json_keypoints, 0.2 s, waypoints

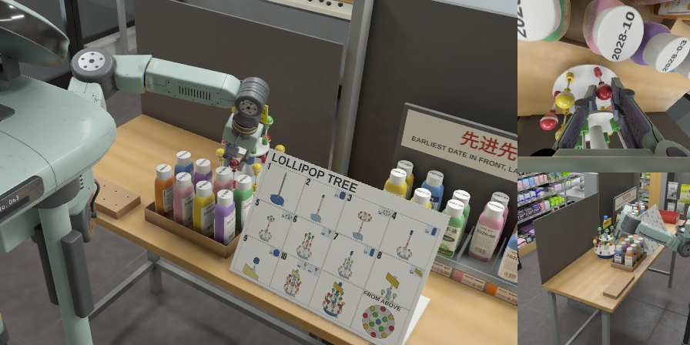R 713 -99 132, 22 29 -93, -24 94 24, 23. Base. Camera -383 -745 946, 74 39 -55, 49 -87 4
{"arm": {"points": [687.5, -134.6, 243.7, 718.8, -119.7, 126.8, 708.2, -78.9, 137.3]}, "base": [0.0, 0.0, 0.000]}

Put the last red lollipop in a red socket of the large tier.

{"arm": {"points": [687.6, -134.6, 242.1, 717.9, -116.1, 126.1, 709.2, -82.5, 134.7]}, "base": [-0.1, 0.0, 0.000]}
